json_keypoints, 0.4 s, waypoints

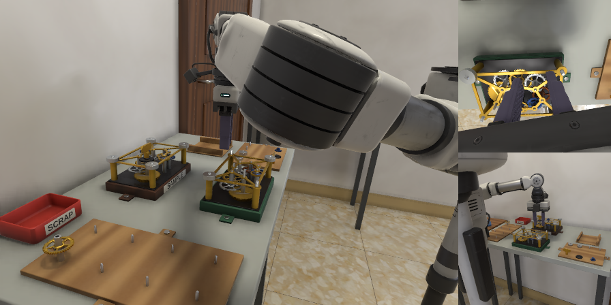R 640 -64 112, 1 -1 -100, 18 -98 1, 32. Base. Camera 470 513 294, 25 -91 -33, -96 -29 6
{"arm": {"points": [639.6, -63.2, 231.9, 635.5, -38.3, 111.7, 645.1, -89.3, 112.1]}, "base": [0.0, 0.0, 0.000]}

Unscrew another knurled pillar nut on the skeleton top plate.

{"arm": {"points": [636.9, 22.9, 228.2, 643.8, 48.1, 108.2, 631.3, -2.3, 108.2]}, "base": [-0.4, -0.2, 0.000]}
